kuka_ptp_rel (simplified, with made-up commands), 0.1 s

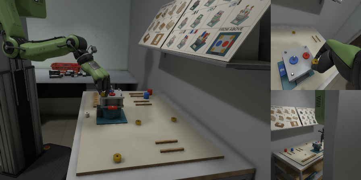R joints 16 8 88 -66 30, 590 -227 964, 8 16 -98, 90 -44 0, 8, tips 15 31 124, 15 63 125, 7 45 63, -10 43 56. Torso joints 884. Base. Camera 843 -850 1193, -17 94 -30, 98 20 7

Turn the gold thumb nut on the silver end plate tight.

GRIP(0.0)
SET_thumb({thumb_x -3.2, thumb_y -9.2, thumb_z 4.1})
SET_index({index_x -1.6, index_y 9.2, index_z 4.0})
